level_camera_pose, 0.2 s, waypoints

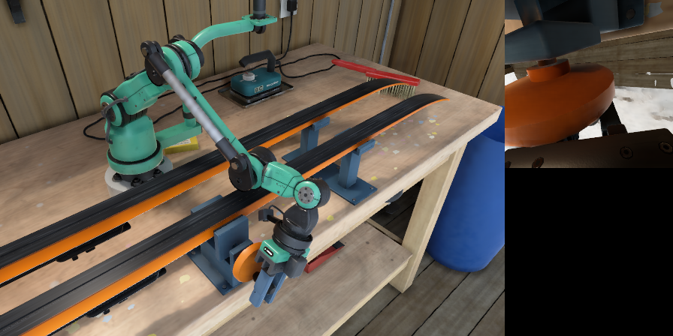R 14 510 353, -38 87 -32, 67 50 55, 18. Camera 551, 0 60 80, 100 0 0
R504627338462587468567550555018

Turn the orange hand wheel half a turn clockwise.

R503627338462587469567549556034
